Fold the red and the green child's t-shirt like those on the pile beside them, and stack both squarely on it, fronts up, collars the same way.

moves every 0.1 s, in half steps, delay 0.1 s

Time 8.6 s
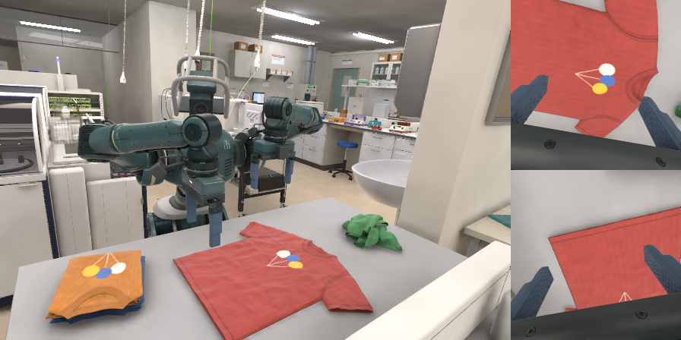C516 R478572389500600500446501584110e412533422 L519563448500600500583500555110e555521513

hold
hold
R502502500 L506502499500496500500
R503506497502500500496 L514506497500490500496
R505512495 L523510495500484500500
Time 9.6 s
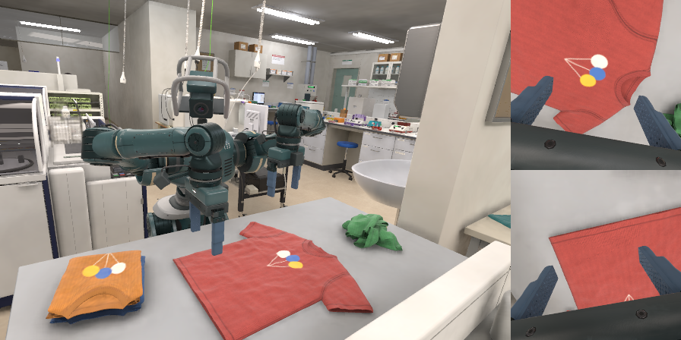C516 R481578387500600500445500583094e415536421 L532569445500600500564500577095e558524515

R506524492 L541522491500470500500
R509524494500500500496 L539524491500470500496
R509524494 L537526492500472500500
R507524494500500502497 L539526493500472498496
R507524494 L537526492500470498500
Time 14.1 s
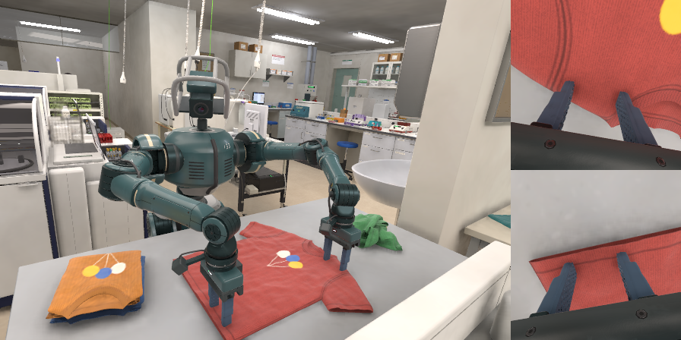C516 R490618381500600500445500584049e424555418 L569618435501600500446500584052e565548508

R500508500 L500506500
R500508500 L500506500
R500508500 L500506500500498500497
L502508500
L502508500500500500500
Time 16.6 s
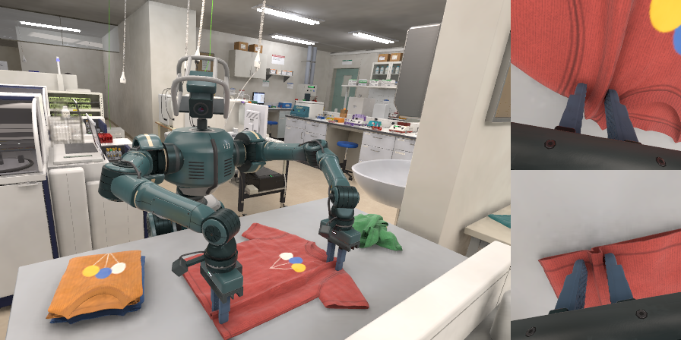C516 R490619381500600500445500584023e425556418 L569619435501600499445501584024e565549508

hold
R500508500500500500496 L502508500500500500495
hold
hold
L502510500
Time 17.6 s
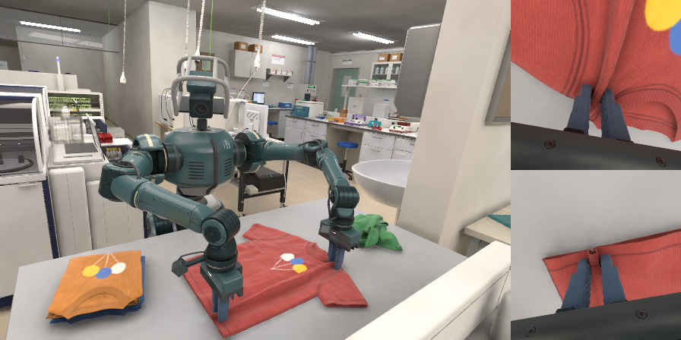C516 R490619381501600500445500584014e424556418 L569619435501600499445501584013e565549508

L502508500
R498510500500500502496 L500508500500500500497
hold
hold
R500508498
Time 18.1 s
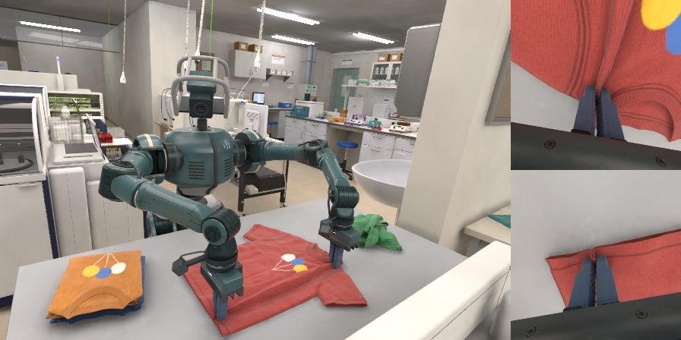C516 R490619381500600500445500584004e424556418 L569619435501600499445501584005e565549508

hold
hold
R498510500
hold
hold
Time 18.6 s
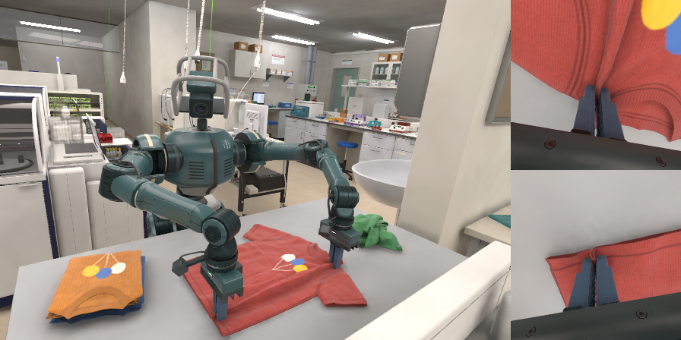C516 R490619381500600500445500584004e425556418 L569619435501600499445501584005e565549508

hold
R498508500 L502510500
hold
L502508500
R500510498
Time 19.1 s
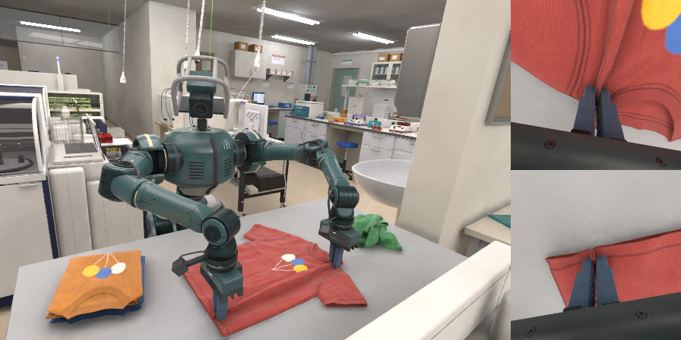C516 R490619381500600500445500584004e424556418 L569619435500600499445501584005e565549508

hold
hold
hold
hold
R498508500
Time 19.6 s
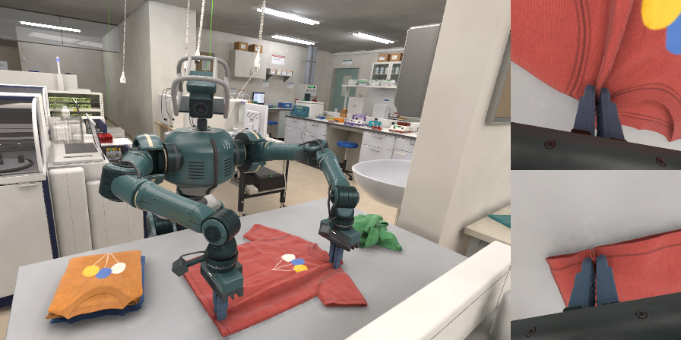C516 R490619381500600500445500584004e425556418 L569619435500600499445501584005e565549508

L502510500
hold
R500510498 L502508500
hold
hold
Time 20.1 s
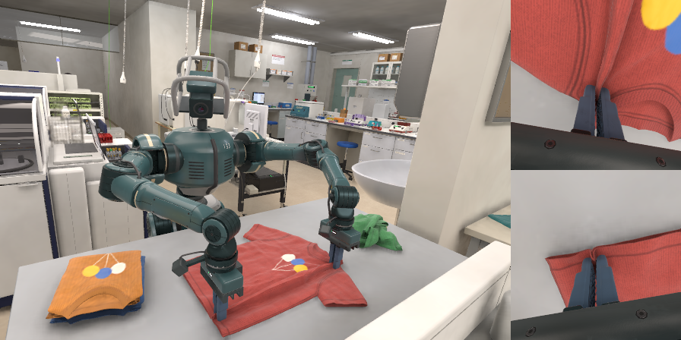C516 R490619381500600500445500584004e425556418 L569619435500600499445501584005e565549508

hold
hold
L502510500
R500508500
hold
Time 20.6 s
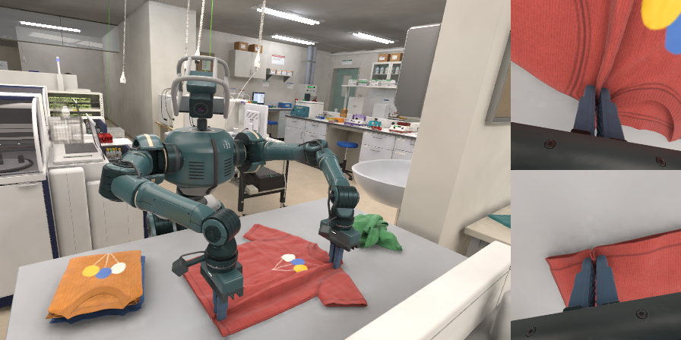C516 R490619381500600500445500584004e425556418 L569619435500600499445501584005e565549508

L502508500
hold
R500510500
hold
hold
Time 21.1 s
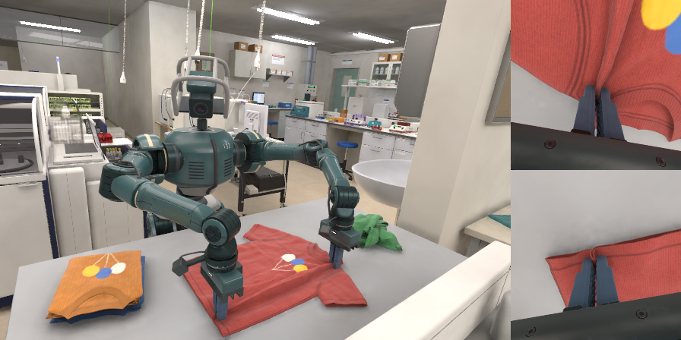C516 R490619381500600500445500584004e425556418 L569619435500600499445501584005e565549508

hold
R498508500
L502510500
hold
R500510498 L502508500
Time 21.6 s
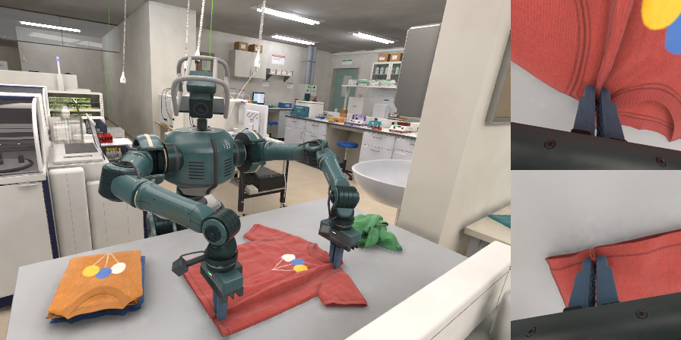C516 R490619381500600500445500584004e424556418 L569619435500600499445501584005e565549508

hold
hold
hold
hold
L502510500
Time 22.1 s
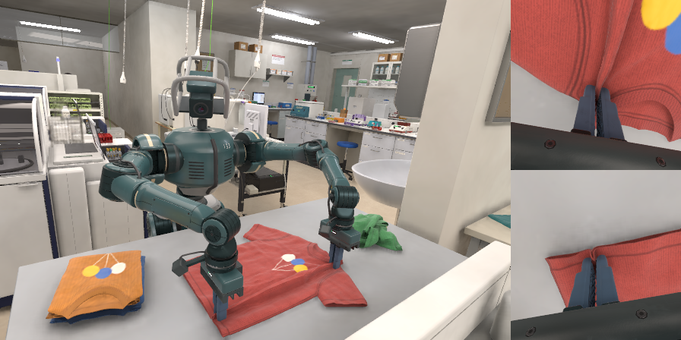C516 R490619381500600500445500584004e425556418 L569619435500600499445501584005e565549508

R500508500
hold
L502508500
R500510500
hold
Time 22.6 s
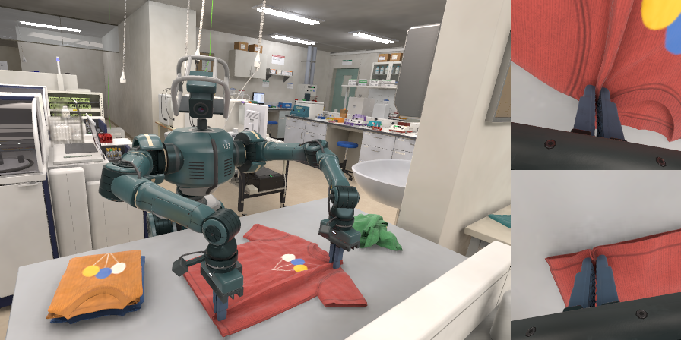C516 R490619381500600500445500584004e425556418 L569619435500600499445501584005e565549508

hold
hold
hold
R500508500
L502510500
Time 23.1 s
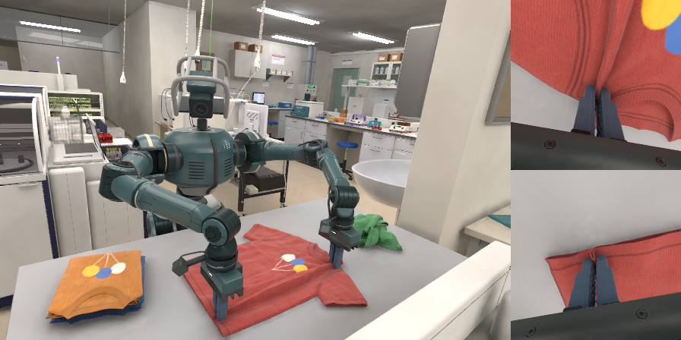C516 R490619381500600500445500584004e425556418 L569619435500600499445501584005e565549508

hold
hold
R500510500 L502508500
hold
hold
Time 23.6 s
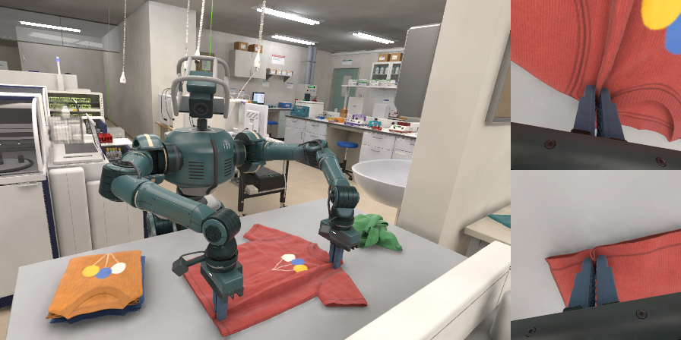C516 R490619381500600500445500584004e425556418 L569619435500600499445501584005e565549508

hold
R500502500e498496498 L502502500e500496498
R500492500e498484498 L502490500e500484498
R500476498e498470498 L500474500e500470500
R498458500e498458500 L500458500500500500500e500460500
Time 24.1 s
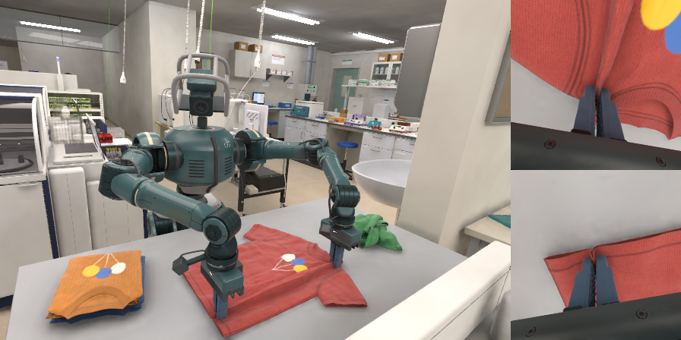C516 R490615381500600500445500584004e425552418 L569615435500600500445501584005e565546508

R500448500e498452500 L500448500e500452500
R500444500e498450500 L500444500e500450500
R500446500e498450500 L500446500e500450500
R500452500e498454500 L500454500e500454500
R500456500e498454500 L500456500e500454500
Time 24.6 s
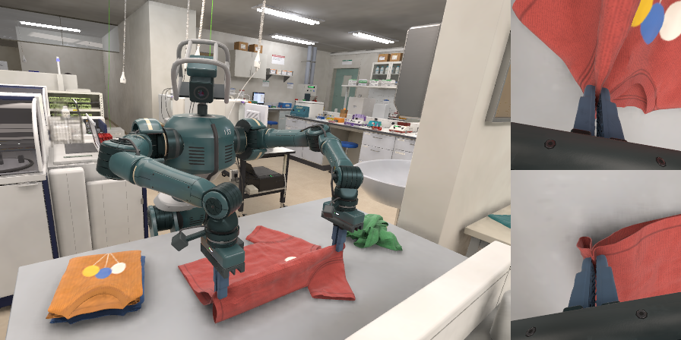C516 R489602381500600500445500584004e424539418 L569602435500600500445500584005e565533508

R500456500e500454500 L500456500e500454500
R500454500e500454500 L500454500e500454500
R500454500e500454500 L500454500e500454500
R500456500e500454500 L500456500e500454500
R500456500e500454500 L500456500e500454500
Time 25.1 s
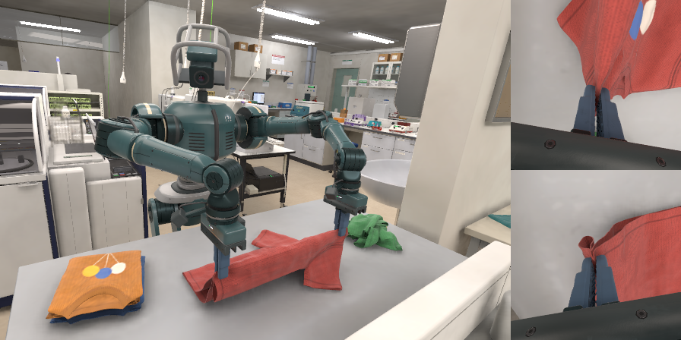C516 R489590381500600500445500584004e424527418 L569590435500600500445500584005e565520508

R500454500e500454500 L500454500e500454500
R500458500e500456500 L500456500e500456500
R500466500e500460500 L500466500e500460500
R500480500e500474500 L500480500e500474500
Re500488500 Le500490500
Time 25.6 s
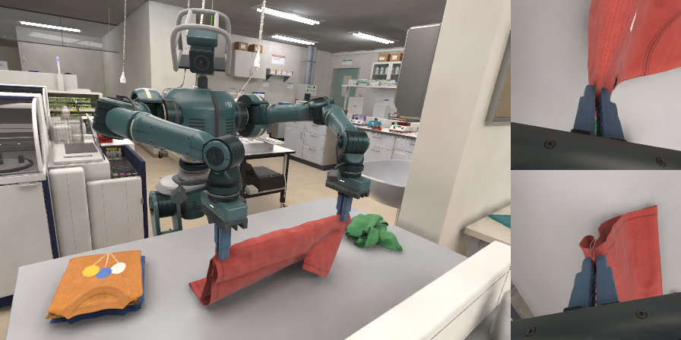C516 R489580381500600500445500584004e425516418 L569580435500600500445500584005e565510508

hold
hold
hold
hold
hold
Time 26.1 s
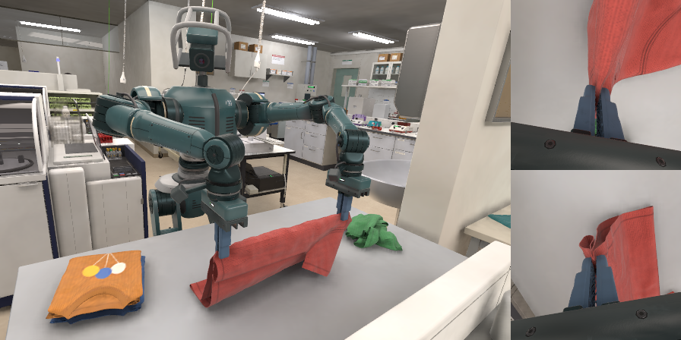C516 R489580381500600500445500584004e425516418 L569580435500600500445500584005e565510508

hold
hold
hold
hold
hold
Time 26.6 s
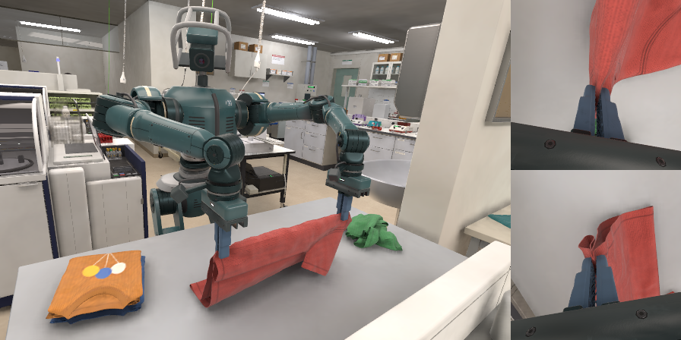C516 R490580381500600500445500584004e425516418 L569580435500600500445500584005e565510508

hold
hold
hold
hold
hold
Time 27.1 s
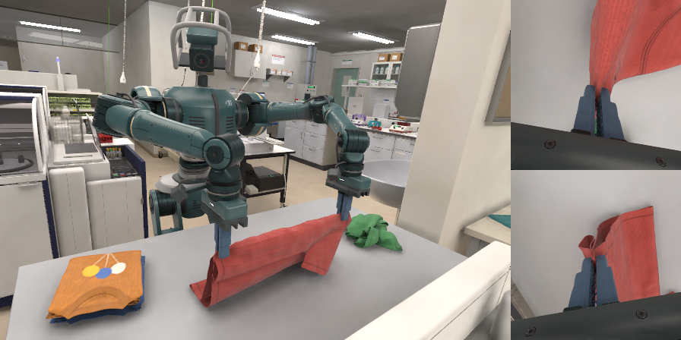C516 R489580381500600500445500584004e425516418 L569580435500600500445500584005e565510508

hold
hold
hold
hold
hold
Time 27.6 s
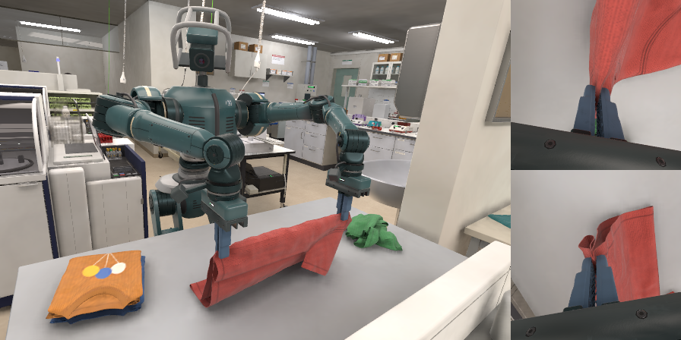C516 R489580381500600500445500584004e425516418 L569580435500600500445500584005e565510508

hold
hold
hold
hold
hold
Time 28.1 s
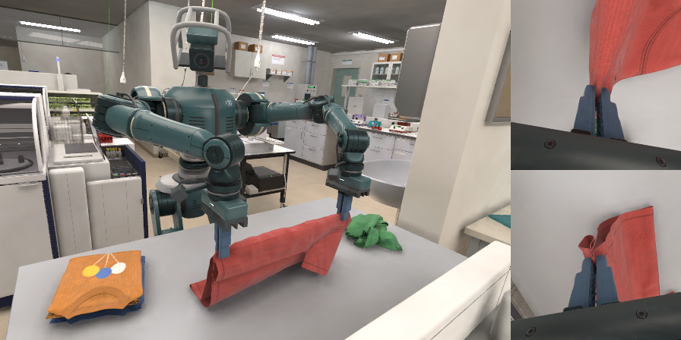C516 R489580381500600500445500584004e425516418 L569580435500600500445500584005e565510508

hold
hold
hold
hold
hold
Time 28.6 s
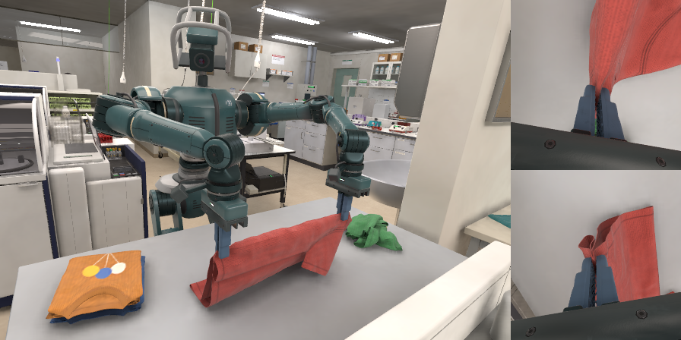C516 R489580381500600500445500584004e425516418 L569580435500600500445500584005e565510508

hold
hold
hold
hold
hold
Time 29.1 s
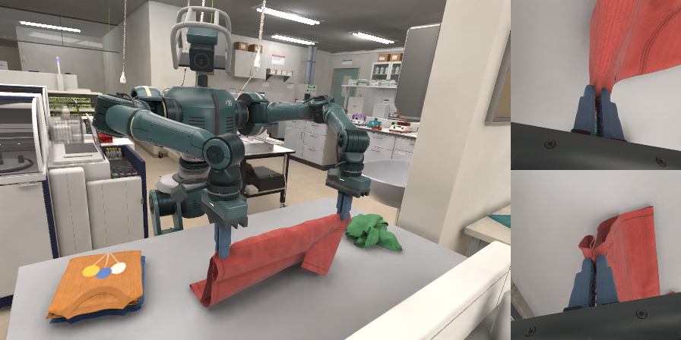C516 R489580381500600500445500584004e425516418 L569580435500600500445500584005e565510508

R502492500498500498500 L502492502
R504484501 L506484501498500498500
R506472501495500497500 L508472500495500497500
R509464502495500495500 L510464500495500495500
R508456500493500495500 L512456499493500495500
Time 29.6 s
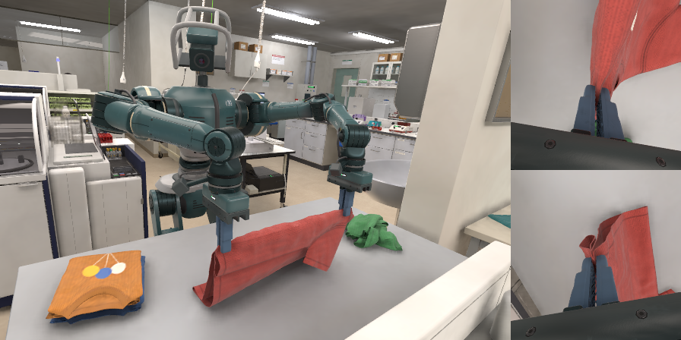C516 R491573381503600497446504584004e423513418 L571574435503600496445505584005e566507510

R511452502493500495500 L514452499493500495500
R513450501493500495500 L516450498493500495500
R514450499493500495500 L516450498493500495500
R514450497492500494500 L516450498492500494500
R514450497492500494500 L516450498492500494500
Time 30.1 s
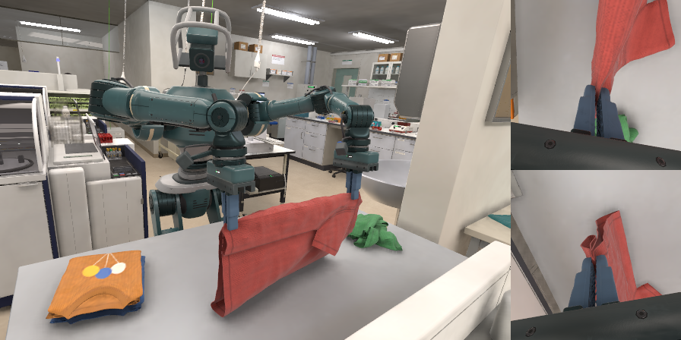C516 R495560381508599489446513583004e422507419 L576561434508599489446513583005e567501514

R512452497491500496500 L516450496493500495500
R514450497491500496500 L516450496491500496500
R515450495490500494500 L518452496490500494500
R515450495490500494500 L517452494490500494500
R515452493490500494500 L517452494492500494500
